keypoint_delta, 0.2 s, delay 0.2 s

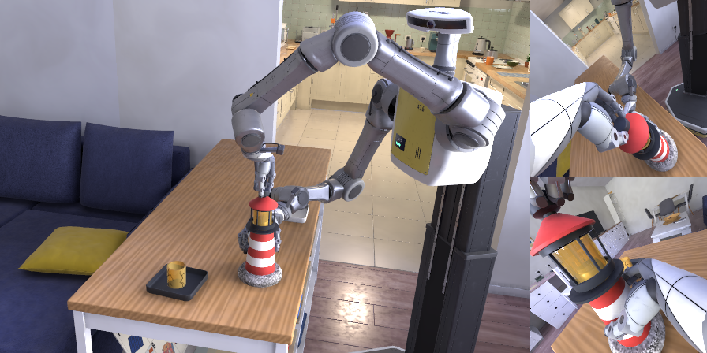R 20 731 1331, 0 47 -88, -100 0 0, 73, tips 11 4 134, 26 92 135, 7 94 135, -11 94 131. L 21 548 1328, 1 100 0, -28 0 -96, 23, tips 15 -30 134, 26 -70 135, 7 -69 135, -11 -64 131. Base. Camera 829, 2 36 93, 100 -4 0

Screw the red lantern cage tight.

R500500500485500500515499500t499520500i498489500m500494500r501497500 L499501500498499491502499507t499505500i500495500m500494500r500494500 B500500500
